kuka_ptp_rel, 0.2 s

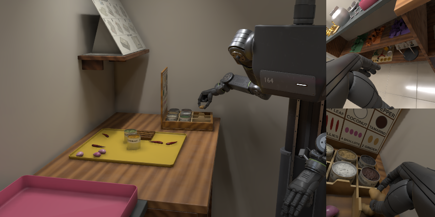R joints -50 5 101 71 90 -57 -39, -192 -650 88, 31 -14 -94, 21 -96 21, 9, tips 13 26 104, 13 57 105, 5 37 55, -8 35 49, -18 34 45. L joints -7 54 -58 135 -16 -67 68, 266 150 4, 0 0 -100, -98 18 0, 81, tips 13 10 103, 18 -89 104, 3 -90 105, -11 -90 102, -24 -88 86. Torso joints 832. Base. Camera 1141 583 521, -63 -74 -24, -76 65 0

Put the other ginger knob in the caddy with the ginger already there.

R: PTP_REL {A1 0.06, A2 0.11, A3 0.05, A4 -0.40, A5 0.11, A6 -0.02, A7 -0.36}
R: GRIP(0.0)
